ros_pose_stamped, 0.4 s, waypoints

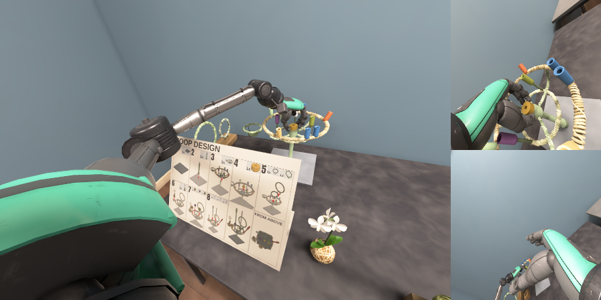R 471 -223 535, 12 99 4, 99 -12 -5, 96, tips 15 -12 123, 21 106 124, 4 106 125, -13 107 122, -28 104 102. L 683 333 204, 24 4 -97, -85 49 -19, 26, tips 17 -25 124, 24 -66 125, 6 -68 125, -10 -41 57, -22 -41 52. Base. Head 48 28. Camera 152 68 521, 48 66 -57, 73 -67 -15
right_pose: {position: {x: 0.4712, y: -0.2226, z: 0.5349}, orientation: {x: -0.530, y: -0.446, z: -0.528, w: 0.492}}
right_gripper: {position: 0.0960}
right_thumb: {thumb_x: 0.0150, thumb_y: -0.0120, thumb_z: 0.1231}
right_index: {index_x: 0.0211, index_y: 0.1056, index_z: 0.1242}
right_middle: {middle_x: 0.0040, middle_y: 0.1063, middle_z: 0.1253}
right_ring: {ring_x: -0.0125, ring_y: 0.1067, ring_z: 0.1216}
right_little: {little_x: -0.0281, little_y: 0.1044, little_z: 0.1022}
left_pose: {position: {x: 0.6832, y: 0.3333, z: 0.2035}, orientation: {x: -0.505, y: 0.854, z: -0.043, w: 0.116}}
left_gripper: {position: 0.0264}
left_thumb: {thumb_x: 0.0166, thumb_y: -0.0253, thumb_z: 0.1239}
left_index: {index_x: 0.0240, index_y: -0.0658, index_z: 0.1247}
left_middle: {middle_x: 0.0061, middle_y: -0.0678, middle_z: 0.1250}
left_ring: {ring_x: -0.0100, ring_y: -0.0410, ring_z: 0.0570}
left_little: {little_x: -0.0222, little_y: -0.0408, little_z: 0.0519}
base: {forward: 0.0000, left: 0.0000, turn_left: 0.000}
head: {pan: 0.843, tilt: 0.481}

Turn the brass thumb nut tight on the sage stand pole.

left_pose: {position: {x: 0.6849, y: 0.3320, z: 0.2041}, orientation: {x: -0.774, y: 0.620, z: 0.001, w: 0.125}}
left_gripper: {position: 0.0324}
left_thumb: {thumb_x: 0.0157, thumb_y: -0.0231, thumb_z: 0.1239}
left_index: {index_x: 0.0239, index_y: -0.0706, index_z: 0.1247}
left_middle: {middle_x: 0.0061, middle_y: -0.0708, middle_z: 0.1250}
left_ring: {ring_x: -0.0100, ring_y: -0.0410, ring_z: 0.0590}
left_little: {little_x: -0.0212, little_y: -0.0409, little_z: 0.0539}
base: {forward: -0.0001, left: 0.0000, turn_left: 0.000}
head: {pan: 0.842, tilt: 0.480}
